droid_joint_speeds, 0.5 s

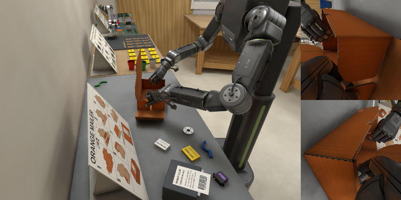R joints 10 33 -42 106 22 -38 -49, 490 -107 855, 68 -17 -72, 17 98 -6, 32, tips 13 17 104, 18 62 105, 4 62 105, -11 62 102, -23 64 92. L joints 27 41 -58 92 56 -23 -70, 525 118 841, 69 -1 -73, 2 100 1, 0, tips 12 -34 103, 14 -43 105, 5 -38 53, -9 -36 47, -18 -35 43. Torso joints 819. Base. Camera 496 975 1463, 1 -82 -57, -100 -1 -1

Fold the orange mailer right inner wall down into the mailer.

[0.19, -0.01, 0.00, 0.19, 0.33, -0.48, 0.12, 0.38, 0.000, -0.013, 0.000, 0.000, 0.013, 0.000, 0.000, 0.013, 0.000, 0.000, 0.013, 0.000, 0.000, 0.012, 0.000, 0.00, 0.00, 0.00, 0.00, 0.01, 0.00, 0.00, 0.99, 0.003, 0.000, 0.000, 0.000, 0.000, 0.000, 0.000, 0.000, 0.000, 0.000, 0.000, 0.000, 0.000, 0.000, 0.000, 0.000, 0.000, 0.000, 0.000]
